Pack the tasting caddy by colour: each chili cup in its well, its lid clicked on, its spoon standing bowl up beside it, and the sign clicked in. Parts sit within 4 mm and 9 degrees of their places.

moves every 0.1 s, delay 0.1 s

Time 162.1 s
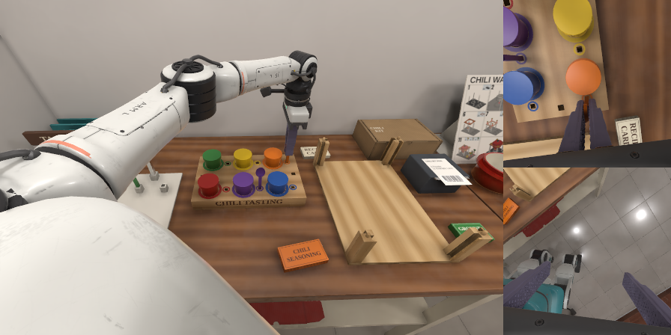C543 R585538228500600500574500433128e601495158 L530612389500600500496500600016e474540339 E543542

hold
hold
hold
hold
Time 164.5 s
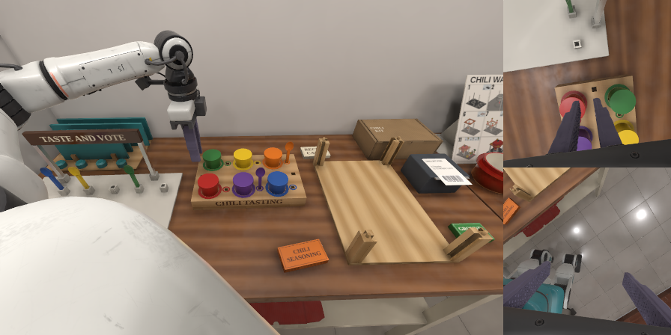C543 R585538228500600500574500433128e601495158 L456598365500600501496499600024e397538319 E543542

L447499491e473508467
L448499491e477509468
L448499492e480509469
L448499493e483508470
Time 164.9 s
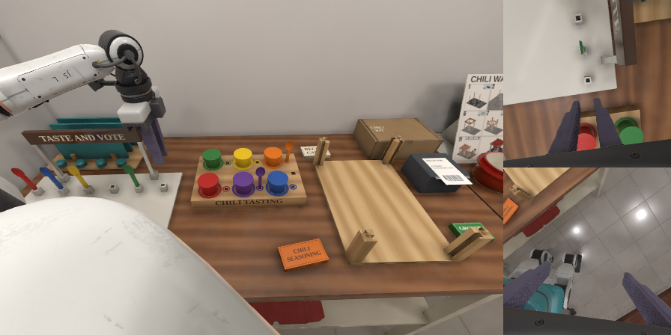C543 R585538228500600500574500433128e601495158 L436597362500600500496500600024e388540308 E543542

L447500494
L447499495
L447499496
L447499497e492493480
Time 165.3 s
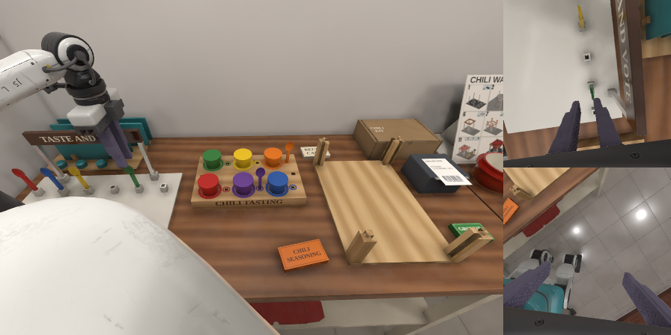C543 R585539228500600500574500433128e601495158 L413597359500600500496500600024e381544294 E543542

L447498500e494492484
L447498503e497498490
L448499505
L451500505
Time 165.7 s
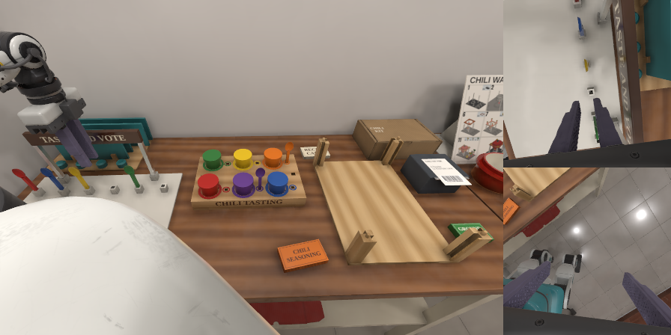C543 R585539228500600500574500433128e601495158 L389597360501600500496500600024e378543287 E543542

L463503503
L478504503
L491503502
L498501501
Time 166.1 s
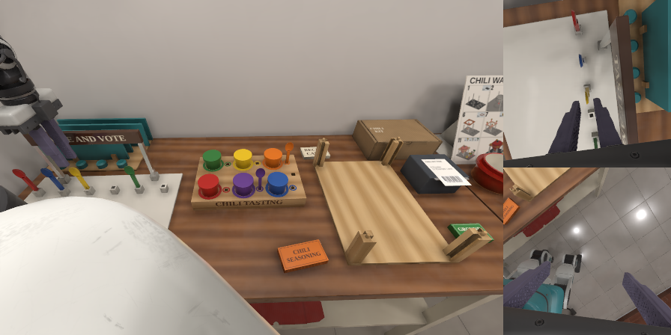C543 R585539228500600500574500433128e601495158 L375598361500600500496500600024e378541287 E543542

hold
hold
L500508500
L500517500
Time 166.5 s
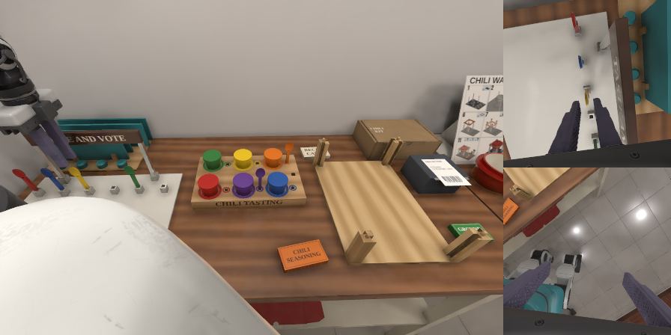C543 R585539228500600500574500433128e601495158 L375598361500600500496500600024e378541287 E543542

L500524500e500508498
L500527500
L501525500
L501520500
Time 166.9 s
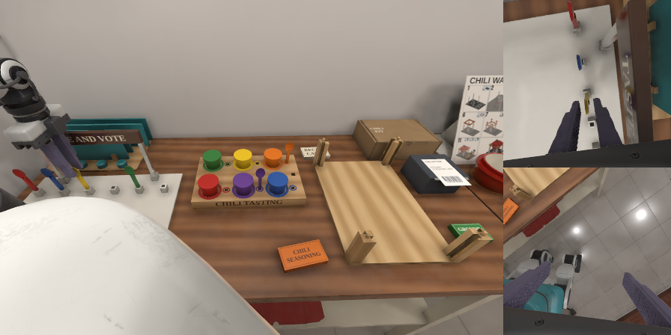C543 R585539228500600500574500433128e601495158 L375609361500600500496500600024e378544286 E543542

L500513501
L500507501
L500503500
hold
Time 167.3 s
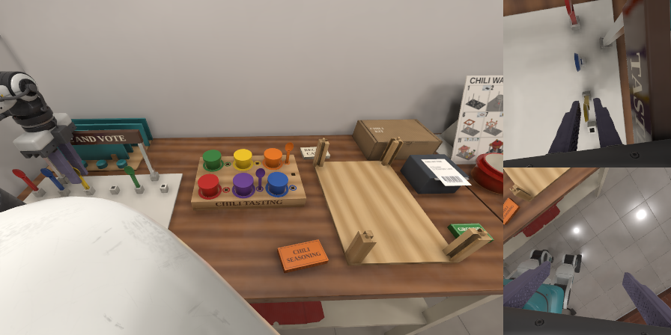C543 R585539228500600500574500433128e601495158 L375614361500600500496500600024e378544286 E543542

hold
L500500500500500500484
hold
hold
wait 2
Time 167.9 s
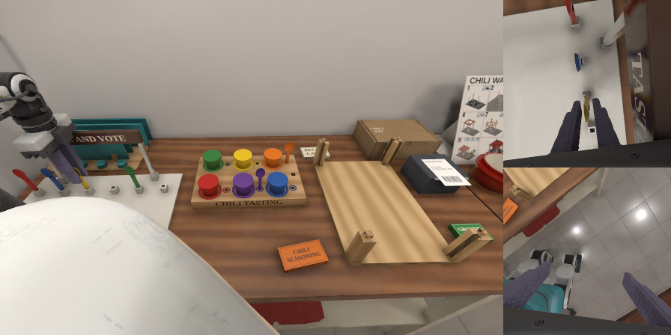C543 R585539228500600500574500433128e601495158 L375614361500600500496500600010e378544286 E543542

hold
hold
L500500500500500500497
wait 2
L500490500
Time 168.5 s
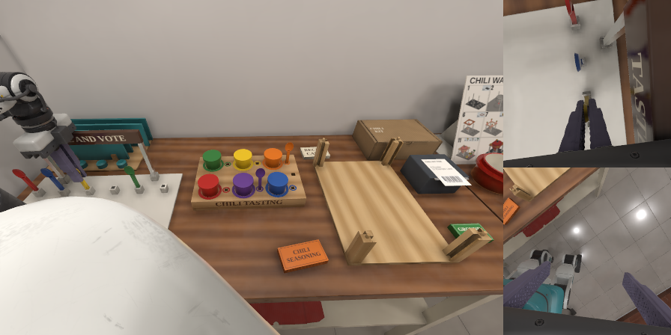C543 R585539228500600500574500433128e601495158 L375614361500600500496500600008e378544286 E543542

L500479500
L501467500e500497501
L503457500e501497504
L508451499e500487504
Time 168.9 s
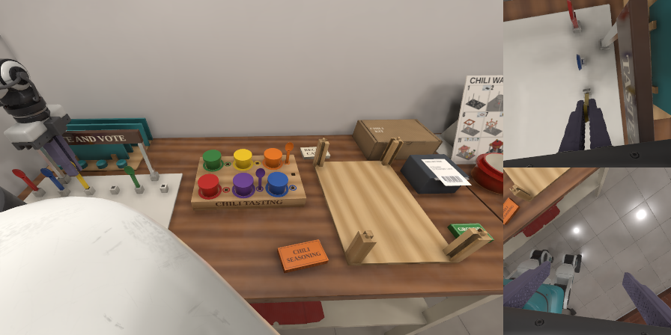C543 R585539228500600500574500432128e601495158 L375605361500600500496500600008e378543286 E543542

Re499501500 L515451498e500475502
L528459496e501473501
L540470495e502470500
L549485495e503472500
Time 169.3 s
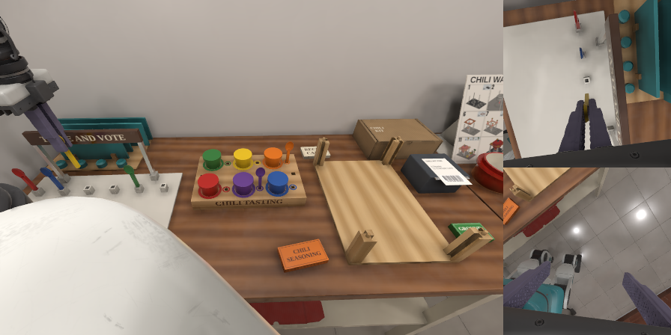C543 R585538228500600500574500433128e601495158 L385583360499600500496500600008e379531287 E543542

L554495497e504480504
L555500500
L555502503
L555501506
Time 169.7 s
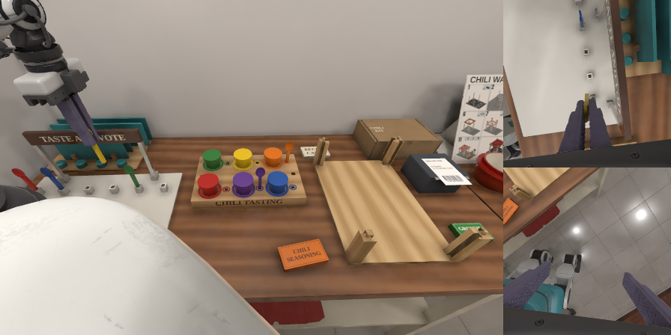C543 R585538228500600500574500433128e601495158 L405580359499600500496500600008e380525289 E543542

L555500507
L554500509
L554501510
L554501510
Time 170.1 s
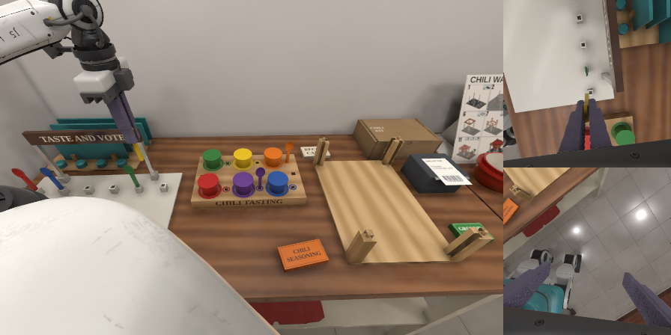C543 R585538228500600500574500433128e601495158 L432580363499600500496500600008e388530307 E543542

L553500511
L553500512
L553500512
L553500513e542515535
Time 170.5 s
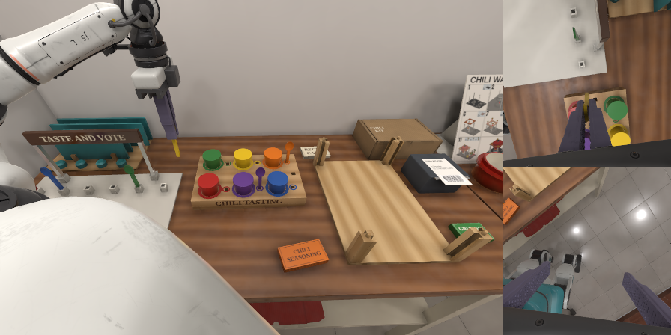C543 R585538228500600500574500433128e601495158 L453581367499600500496500600008e399537321 E543542

L553500514e546510531
L553500516e547504527
L552501518e546498522
L550500521e545489518
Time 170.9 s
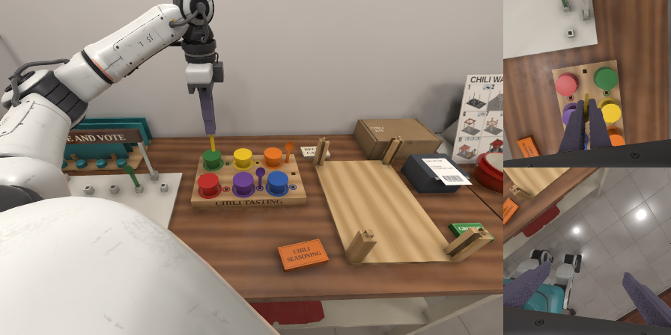C543 R585538228500600500574500433128e601495158 L476581373499600499496501600008e419542335 E543542

L548503523e545488515
L544513524e544495511
L538526523
L526539517
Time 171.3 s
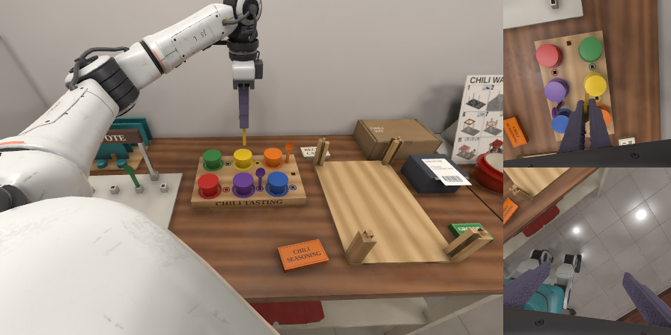C543 R585539228500600500574500432128e601495158 L497583383499600499496501600008e440538341 E543542

L514547510
L506541505
L501529502
L500515500
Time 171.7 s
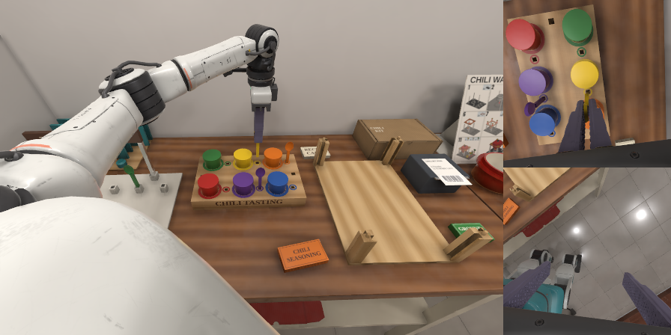C543 R585538228500600500574500433128e601495158 L505600388499600500496500600008e448544342 E543542

hold
hold
hold
L500501500
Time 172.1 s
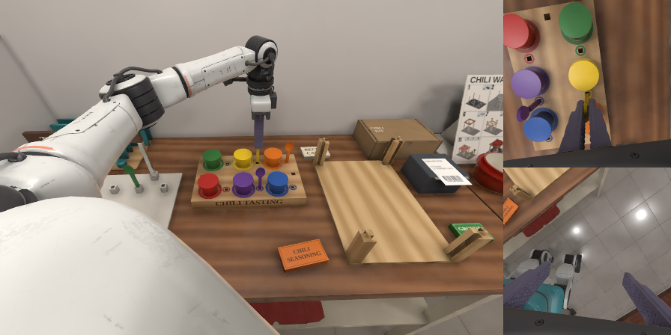C543 R585539228500600500574500433128e601495158 L505604388500600500496500600008e447546342 E543542

L500503500
L499505500
L499508500
L500512500
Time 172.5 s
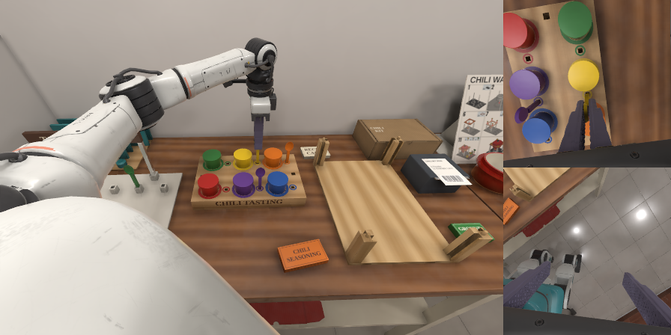C543 R585539228500600500574500433128e601495158 L505606388500600500496500600008e446547342 E543542

L500514500
L500513500
L500511500
L500506501
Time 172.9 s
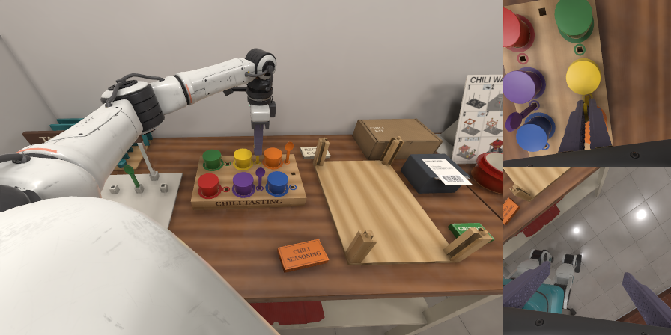C543 R585539228500600500574500433128e601495158 L505612388500600500496500600008e446549341 E543542

hold
L500501500
hold
L500501500500500500516
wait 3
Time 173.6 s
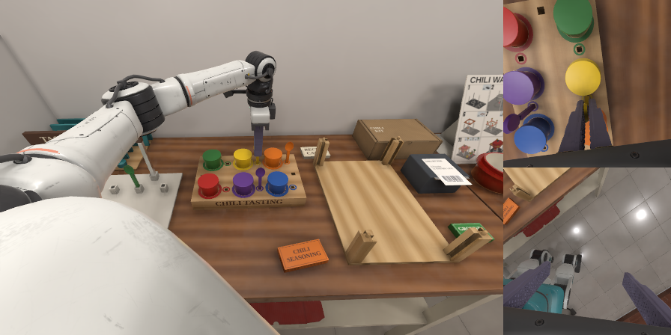C543 R585539228500600500574500433128e601495158 L505612388500600500496500600009e446549341 E543542

hold
hold
hold
hold
